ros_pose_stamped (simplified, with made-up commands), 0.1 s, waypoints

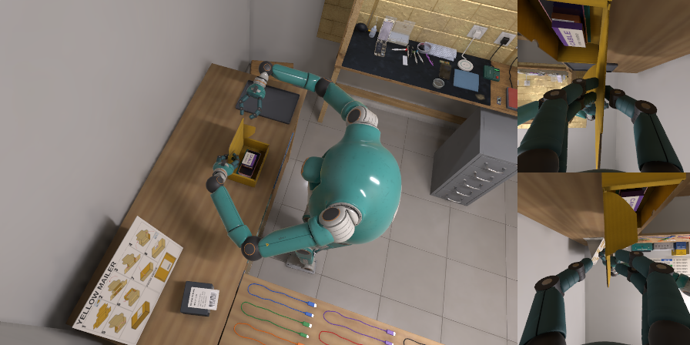R 528 -233 212, 9 88 -46, -100 8 -3, 32, tips 0 -25 145, 12 24 146, -12 24 147. L 533 -10 163, 8 -88 -47, 100 8 2, 2, tips 0 4 143, 12 -14 146, -12 -16 145. Base. Camera 199 719 1510, 12 -46 -88, -95 -32 4
right_pose: {position: {x: 0.5278, y: -0.2328, z: 0.2119}, orientation: {x: -0.584, y: 0.623, z: 0.341, w: 0.393}}
right_gripper: {position: 0.0319}
right_thumb: {thumb_x: 0.0000, thumb_y: -0.0248, thumb_z: 0.1454}
right_index: {index_x: 0.0115, index_y: 0.0241, index_z: 0.1461}
right_middle: {middle_x: -0.0115, middle_y: 0.0243, middle_z: 0.1469}
left_pose: {position: {x: 0.5326, y: -0.0104, z: 0.1627}, orientation: {x: 0.586, y: 0.628, z: -0.343, w: 0.381}}
left_gripper: {position: 0.0024}
left_thumb: {thumb_x: 0.0000, thumb_y: 0.0045, thumb_z: 0.1434}
left_index: {index_x: 0.0115, index_y: -0.0136, index_z: 0.1459}
left_middle: {middle_x: -0.0115, middle_y: -0.0163, middle_z: 0.1449}
base: {forward: 0.0000, left: 0.0000, turn_left: 0.000}

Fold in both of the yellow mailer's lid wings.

right_pose: {position: {x: 0.5326, y: -0.2470, z: 0.1819}, orientation: {x: -0.583, y: 0.624, z: 0.340, w: 0.393}}
right_thumb: {thumb_x: 0.0000, thumb_y: -0.0248, thumb_z: 0.1453}
right_index: {index_x: 0.0115, index_y: 0.0242, index_z: 0.1468}
right_middle: {middle_x: -0.0115, middle_y: 0.0249, middle_z: 0.1471}
left_pose: {position: {x: 0.5320, y: -0.0100, z: 0.1622}, orientation: {x: 0.583, y: 0.630, z: -0.344, w: 0.382}}
left_gripper: {position: 0.0000}
left_thumb: {thumb_x: 0.0000, thumb_y: -0.0113, thumb_z: 0.1348}
left_index: {index_x: 0.0115, index_y: 0.0023, index_z: 0.1395}
left_middle: {middle_x: -0.0115, middle_y: -0.0038, middle_z: 0.1402}
base: {forward: -0.0006, left: 0.0004, turn_left: 0.000}
